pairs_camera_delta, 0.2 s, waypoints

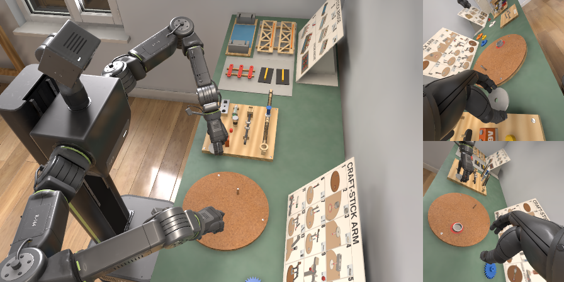R -11 234 870, 5 64 77, 71 -56 42, 47, tips 13 10 104, 20 69 106, 5 69 105, -9 34 55, -18 33 50. L 14 23 1227, 5 63 78, -33 -72 61, 46, tips 13 -8 104, 20 -67 105, 5 -68 105, -8 -34 48, -18 -34 44. Base. Camera 1014, -5 -64 -77

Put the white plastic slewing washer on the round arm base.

R: position x=+0 y=+0 z=+0 grip=+1 thumb thumb_x=+0 thumb_y=+0 thumb_z=+0 index index_x=+0 index_y=+0 index_z=+0 ring ring_x=+0 ring_y=+0 ring_z=+0 little little_x=+0 little_y=+0 little_z=+0 | L: position x=+23 y=+49 z=-48 rotation rx=-0.4 ry=-0.1 rz=-0.5 grip=-15 thumb thumb_x=+1 thumb_y=-19 thumb_z=-3 index index_x=-1 index_y=+9 index_z=-2 middle middle_x=+0 middle_y=+10 middle_z=-3 ring ring_x=+0 ring_y=+0 ring_z=+0 little little_x=+0 little_y=+0 little_z=+0 | base forward=+0 left=+0 turn_left=+0.0
